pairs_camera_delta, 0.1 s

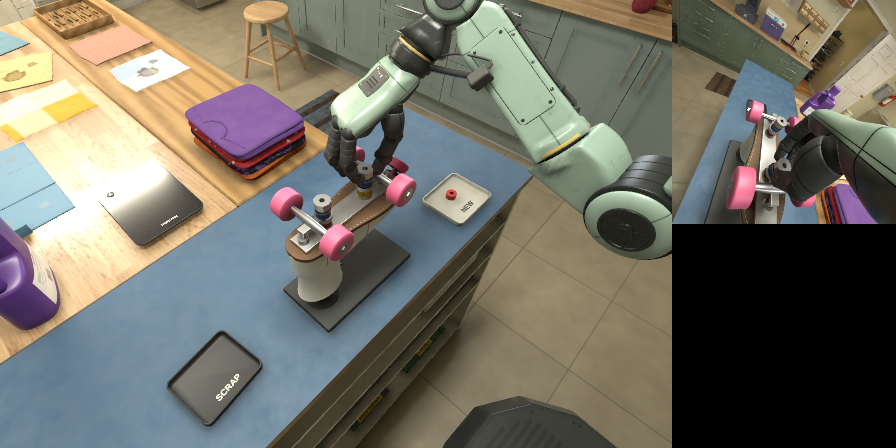R 48 -87 650, 3 64 77, -93 30 -21, 15, tips 21 39 148, 31 72 149, 7 75 149, -13 52 67. Camera 704, -3 -64 -76

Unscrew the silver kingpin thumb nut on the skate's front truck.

position x=-1 y=+0 z=+0 rotation rx=-0.8 ry=-9.5 rz=-11.3 grip=-14 thumb thumb_x=+0 thumb_y=+5 thumb_z=-1 index index_x=-1 index_y=-2 index_z=-1 middle middle_x=+1 middle_y=-3 middle_z=-1 ring ring_x=+0 ring_y=-1 ring_z=+0
